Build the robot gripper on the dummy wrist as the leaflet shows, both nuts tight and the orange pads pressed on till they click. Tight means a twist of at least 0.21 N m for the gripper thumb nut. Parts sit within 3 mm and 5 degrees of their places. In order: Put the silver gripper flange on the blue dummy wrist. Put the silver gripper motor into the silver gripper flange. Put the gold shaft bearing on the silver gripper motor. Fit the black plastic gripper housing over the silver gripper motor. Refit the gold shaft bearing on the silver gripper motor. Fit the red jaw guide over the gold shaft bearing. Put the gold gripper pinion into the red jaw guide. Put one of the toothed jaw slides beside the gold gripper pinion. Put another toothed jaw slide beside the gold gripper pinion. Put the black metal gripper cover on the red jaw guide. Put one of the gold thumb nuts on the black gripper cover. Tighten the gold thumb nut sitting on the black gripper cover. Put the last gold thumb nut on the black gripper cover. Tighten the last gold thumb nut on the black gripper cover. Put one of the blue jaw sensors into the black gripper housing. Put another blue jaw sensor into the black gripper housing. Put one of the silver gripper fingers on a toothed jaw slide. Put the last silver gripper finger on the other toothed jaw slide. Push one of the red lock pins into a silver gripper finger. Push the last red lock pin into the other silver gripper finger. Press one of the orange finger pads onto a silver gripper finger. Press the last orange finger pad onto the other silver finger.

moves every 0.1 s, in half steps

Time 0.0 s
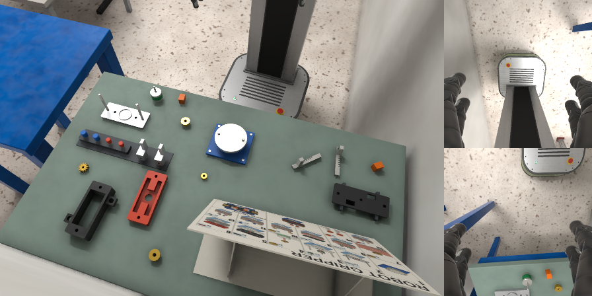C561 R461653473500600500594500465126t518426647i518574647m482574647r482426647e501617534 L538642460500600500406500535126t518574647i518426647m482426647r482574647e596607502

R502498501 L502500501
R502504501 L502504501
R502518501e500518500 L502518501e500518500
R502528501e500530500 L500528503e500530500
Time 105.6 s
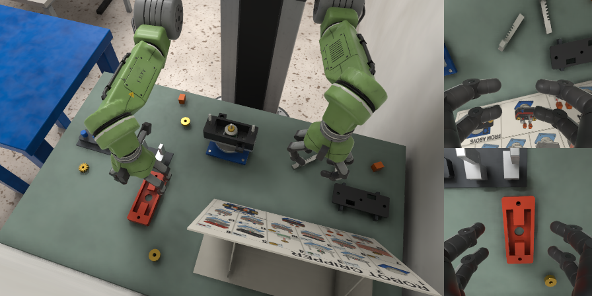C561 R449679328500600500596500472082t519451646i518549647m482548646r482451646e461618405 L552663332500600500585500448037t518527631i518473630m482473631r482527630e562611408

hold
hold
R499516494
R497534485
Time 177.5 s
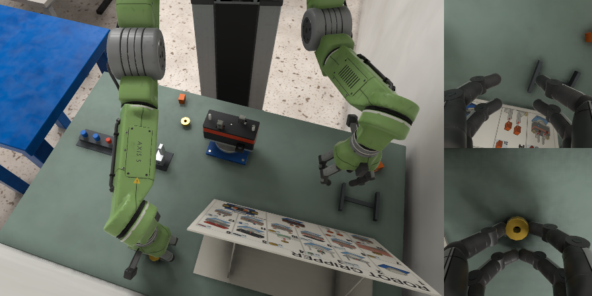C561 R457696290500600500404500529023t518480646i518519646m482506642r482495641e457607363 L569672328500600500600500496042t518529646i518471647m482471646r482529646e559626403

hold
hold
R500496503i500476490
hold
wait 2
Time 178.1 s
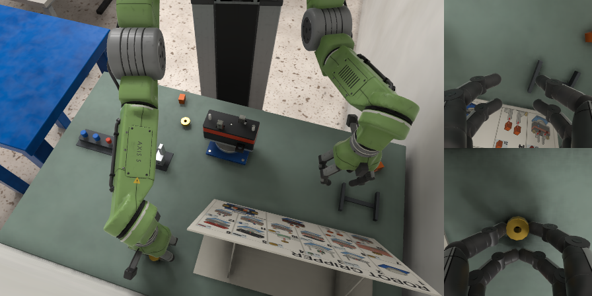C561 R457696290500600500404500529022t518481646i518519646m482506642r482495641e457607363 L569672328500600500600500496042t518529646i518471647m482471646r482529646e559626404

R501478506i500477491r500509497
R506458512
R520444533500506500500
R537436557501512498500t500515494m500492496r500508496
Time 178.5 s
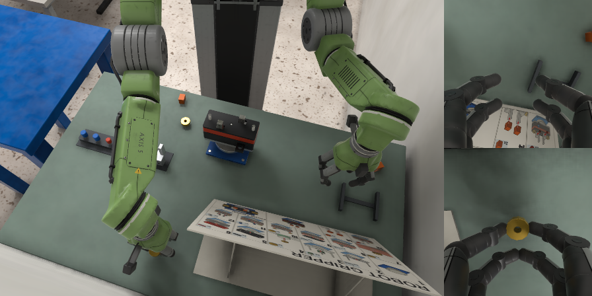C561 R459688293500600499405500530022t518481646i518519646m482507642r482495642e458609370 L569672328500600500600500496042t518529646i518471647m482471646r482529646e559626404

R549430574501516498500
R553424582502518501500t500514495i500479492m500493497r500507497
R554424583502520501500
R556426581503520500500r500506497
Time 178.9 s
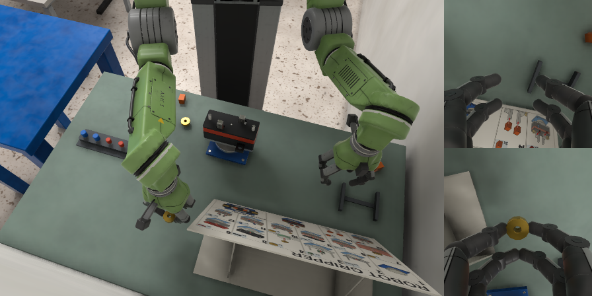C561 R470672310500600498410501543022t518481646i518519646m482507642r482495642e462614388 L569672329500600500600500496042t518529646i518471647m482471646r482529646e559626403

R559434584506520499500i500480492m500493497
R564440588506524499500t500514495
R568454591503528500500i500481493
R576468592503530500500
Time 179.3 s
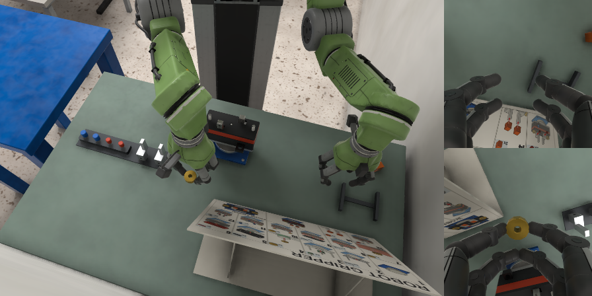C561 R484659329500600498419501558022t518481646i518519646m482507642r482495642e464613403 L569672328500600500600500496042t518529646i518471647m482471646r482529646e559626403

R581484594503532500500t500513495m500494498r500505498
R584496594503534500500
R587502590503538500500
R589506584503542500500
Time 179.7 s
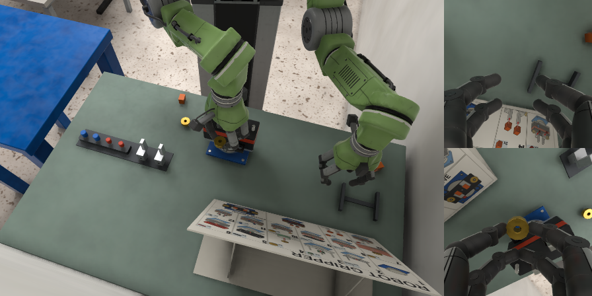C561 R502657349500600499437501577022t518481646i518519646m482507643r482495642e465616414 L569672329500600500600500496042t518529646i518471647m482471646r482529646e559626403

R588512569504542498500i500482493m500495497
R582516554502542497500r500504498
R565514538501534498500i500482494
R544510524501524498500
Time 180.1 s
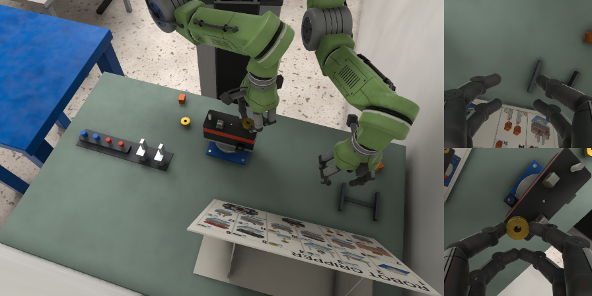C561 R519660361499600499462500592022t518481646i518519646m482507642r482495642e468620415 L569672328500600500600500496042t518529646i518471647m482471646r482529646e559626403

R520506513501512498500
R505500506
hold
hold
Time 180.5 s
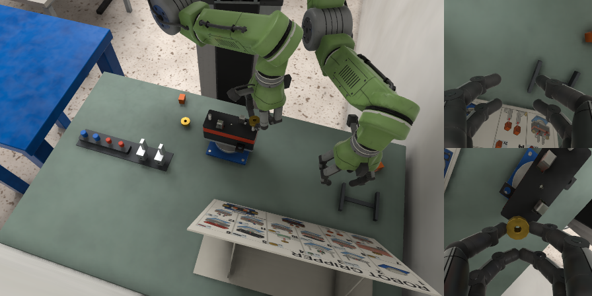C561 R522661362500600500467500594023t518481646i518519647m482507642r482495642e470620414 L569672328500600500600500496042t518529646i518471647m482471646r482529646e559626403

hold
hold
R498500499
R498502499
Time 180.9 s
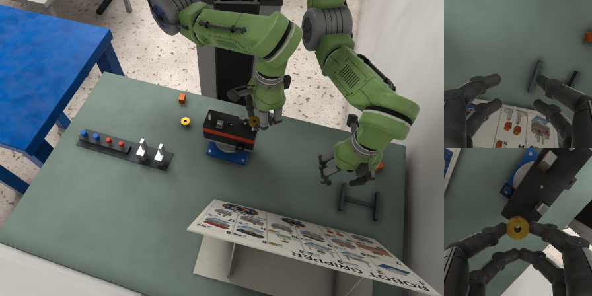C561 R522661362500600500467500594023t518481646i518519647m482507642r482495642e470620414 L569672328500600500600500496042t518529646i518471647m482471646r482529646e559626403

hold
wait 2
R498500503
R499506504500502503500
R501510506499502504500
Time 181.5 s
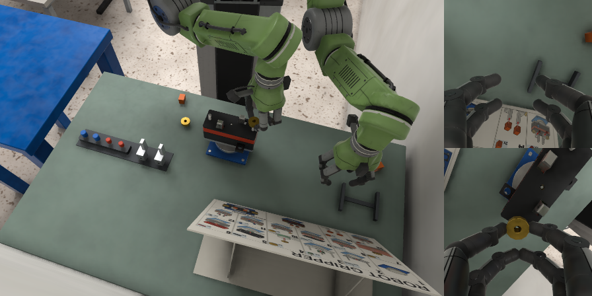C561 R522662362499600500467500594023t518481646i518519647m482507642r482495642e470621414 L569672328500600500600500496042t518529646i518471647m482471646r482529646e559626403

R502510504
R500510503
R498510503
R499508502
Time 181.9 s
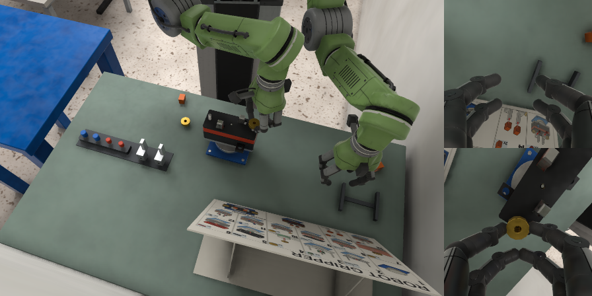C561 R522664363498600500468500595023t518481646i518519647m482507642r482495642e470622414 L569672328500600500600500496042t518529646i518471647m482471646r482529646e559626403

R499508502
R499510502
R499510502
R498510503
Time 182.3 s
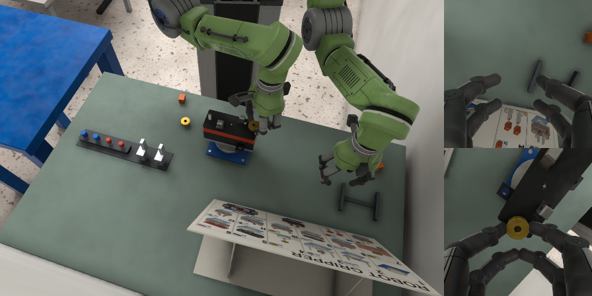C561 R522667362498600500468500595023t518481646i518519647m482507642r482495642e470623415 L569672328500600500600500496042t518529646i518471647m482471646r482529646e559626403

hold
hold
R499502494500548500500
R500502487500598500500
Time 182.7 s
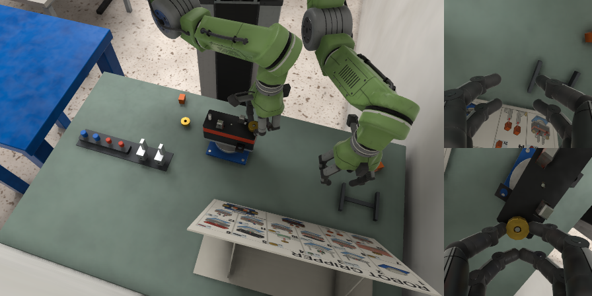C561 R522667362498600500482500598022t518481646i518519647m482507642r482495642e470624414 L569672328500600500600500496042t518529646i518471647m482471646r482529646e559626403

R497500485500616500500
R493500487500618500500
R489500489500618500500
R486500492500616500500
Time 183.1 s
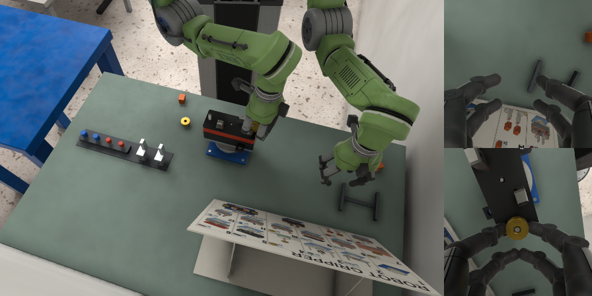C561 R521667358499600502565500576022t518480646i518519647m482507642r482495642e472627411 L569672328500600500600500496042t518529646i518471647m482471646r482529646e559626403

R484500495500618500500e495506496
R483502499500618500500e492500501
R482502504500616500500e489502507
R482500506500608500500t500510496i500486495m500496498e489504507
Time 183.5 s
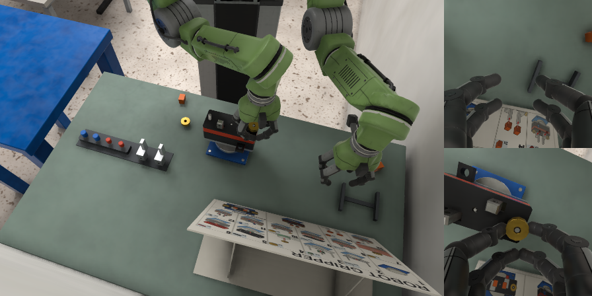C561 R518667357500600502600500497022t518480646i518519647m482507642r482495642e470628412 L569672328500600500600500496042t518529646i518471647m482471646r482529646e559626403

R491496505497568500500t500503499i500495499m500499500r500501500e494504505
R499494504496516502500t500499500i500501500m500501500r500499500e500500503
R508494503497454500500t500499500m500501500r500498500
R514496501500404500500t500499500i500502500m500502500r500498500
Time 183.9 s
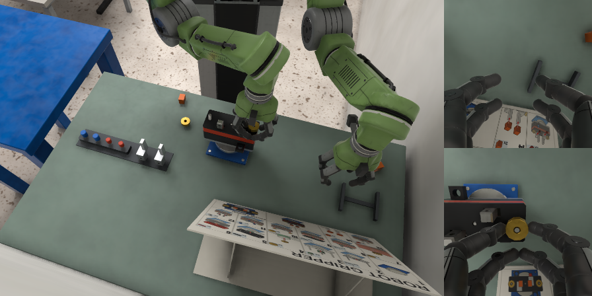C561 R518667357500600500600500493027t518478647i518521647m482509643r482493642e470627412 L569672328500600500600500496042t518529646i518471647m482471646r482529646e559626403

R518498504500384500500t500498500i500502500m500502500r500497500
R516498505498384499500t500495500i500505500m500508501r500492501
R514500508498384499500t501494500m500512503r500486503
R512500514500382500500t501496500m500512503r500486503
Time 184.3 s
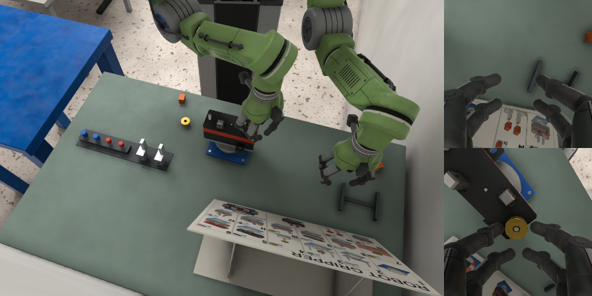C561 R521667358500600500576500565035t518474647i518524647m482515644r482487644e470625412 L569672328500600500600500496042t518529646i518471647m482471646r482529646e559626403

R509498517500384500500t501500500m500510503r500489503
R505500519498384499500t500504500i500496500m500500502r500500502
R501500521498384499500t500509500i500494500m500497501
R498498519500392500500t500511500m500495500
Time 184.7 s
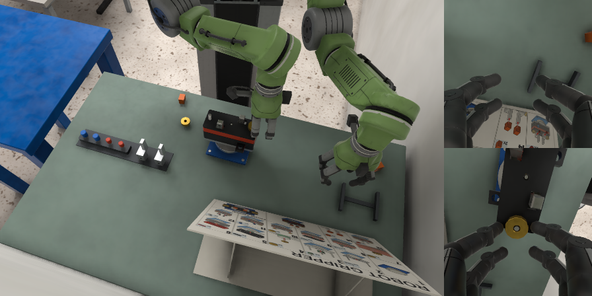C561 R523667362500600500497500600031t519476647i518523647m482521647r482479647e469622415 L569672328500600500600500496042t518529646i518471647m482471646r482529646e559626403

R497498510500434500500t500506500i500494500m500495500r500505500e494482508 Le500502500
R498500503500486500500t500502499i500496499m500497499r500503499
R501500496500546500500t500507497i500487495m500489496r500511496
R500500487500594500500t500513495i500481492m500483493r500517493
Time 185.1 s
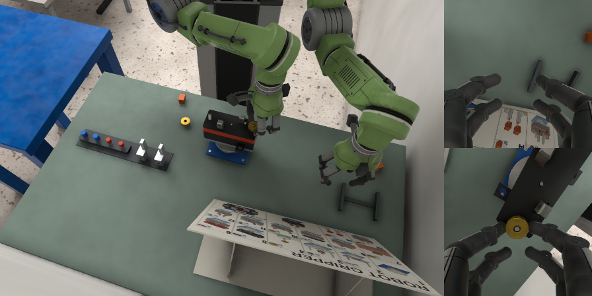C561 R522667362500600500483500598024t519479647i518520647m482515646r482485646e469620415 L569672328500600500600500496042t518529646i518471647m482471646r482529646e559626403

R497500485500614500500t500515494i500479491m500482492r500518492
R494498485500616500500t500515494
R490498487500616500500t500516494i500478492m500491496r500509496
R486498489500618500500i500479492m500492497r500508497
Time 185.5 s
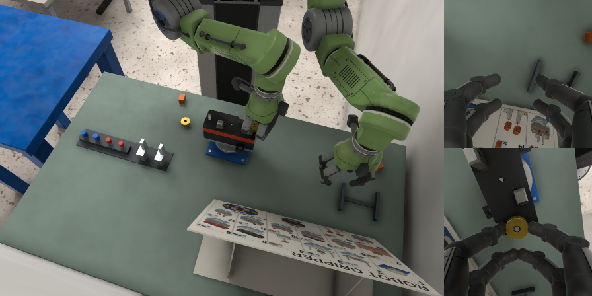C561 R521667358500600500565500576022t519480647i518519646m482506642r482494642e470623413 L569672328500600500600500496042t518529646i518471647m482471646r482529646e559626403

R485498493500618500500i500480492
R482498496500616500500
R482498501500616500500t500514495i500481493m500493497r500507497
R484498505500608500500t500510496i500486495m500495498r500505498
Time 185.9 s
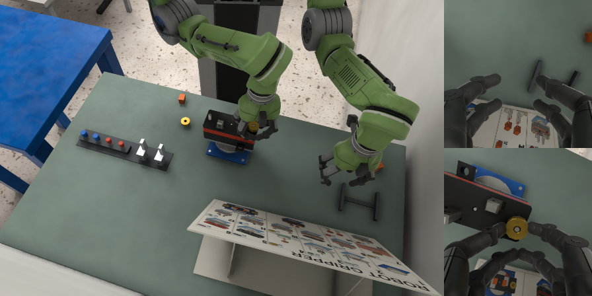C561 R518667357500600500600500497022t518480647i518519647m482506643r482494643e470627412 L569672328500600500600500496042t518529646i518471647m482471646r482529646e559626403

R491498505500568500500t500504499i500495499m500498499r500502499
R498498506500516500500t500499500i500501500m500501500r500499500
R508498503500454500500t500499500i500501500m500501500r500499500
R514498501500404500500t500498500i500501500m500502500r500498500
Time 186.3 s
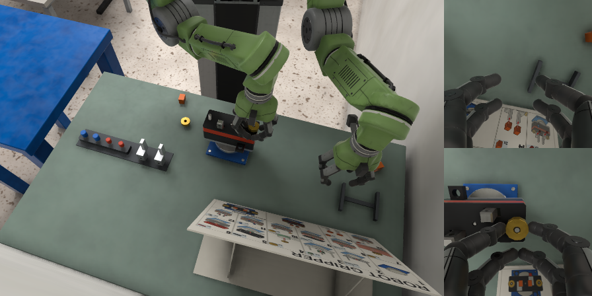C561 R517667357500600500598500482026t518478647i518520647m482507643r482493643e469628413 L569672328500600500600500496042t518529646i518471647m482471646r482529646e559626403

R518498504500384500500t500498500i500502500m500502500r500498500
R517500508500382500500t500495500i500505500m500508501r500492501
R513500510500384500500t500494499m500513502r500487502
R510500513498384499500t500496500m500514503r500486503
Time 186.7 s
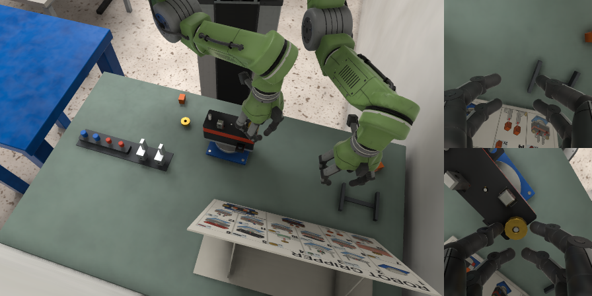C561 R521667358500600501576500565035t518473647i518524647m482514644r482486644e470624412 L569672328500600500600500496042t518529646i518471647m482471646r482529646e559626403

R509498517498384499500t500500499m500511502
R505498519500384500500t500503500i500496500m500500502r500500502
R501498518500384500500t500509500i500494500m500497501
R498500519500392500500t500511500
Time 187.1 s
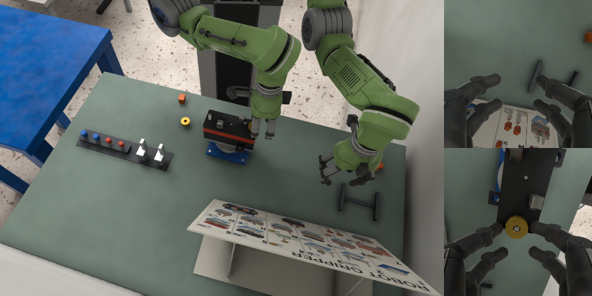C561 R522667361500600500497500600031t518475647i518523647m482521647r482479647e469621415 L569672328500600500600500496042t518529646i518471647m482471646r482529646e559626403

R499500512500434500500t500507500i500494499m500495500r500505500
R498500503498484499500t500501499i500497499m500498499r500502499
R501500496498546499500t500506498i500488496m500491497r500510497
R501500488500594500500t500512495i500480492m500484493r500517493
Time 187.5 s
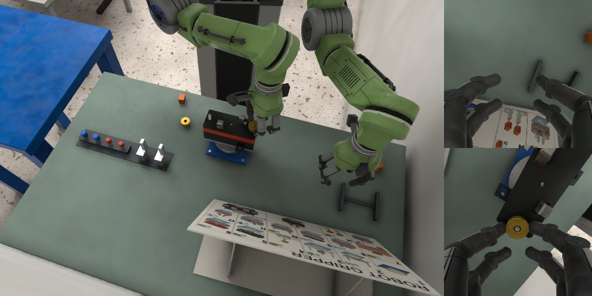C561 R522667362500600500483500598025t518479647i518520647m482516646r482484646e469621415 L569672328500600500600500496042t518529646i518471647m482471646r482529646e559626403

R498498483500614500500t500517494i500476490m500480491r500520491
R494498485500618500500t500516493m500485493e507508488
R490498487500618500500t500518493i500476490m500489495r500511495e503506492
R486498489500616500500t500517494i500477491m500490496r500510496
